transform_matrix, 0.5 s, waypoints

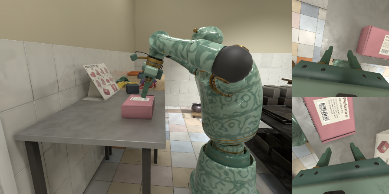R 525 -109 963, 29 0 -96, 96 1 29, 60. L 488 294 980, 30 -8 -95, 0 -100 8, 47. Base. Camera 406 957 1131, 11 -96 -25, -99 -12 0
right matrix: -0.006 0.957 0.290 0.525 1.000 0.006 0.000 -0.109 -0.001 0.290 -0.957 0.963; gripper: 0.060
left matrix: 0.955 -0.004 0.298 0.488 0.021 -0.996 -0.082 0.294 0.297 0.085 -0.951 0.980; gripper: 0.047
base: 0.000 0.000 0.000

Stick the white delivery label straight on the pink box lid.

right matrix: -0.006 0.953 0.302 0.481 1.000 0.008 -0.003 -0.179 -0.005 0.302 -0.953 0.991
left matrix: 0.954 -0.004 0.298 0.488 0.021 -0.997 -0.080 0.294 0.298 0.083 -0.951 0.980
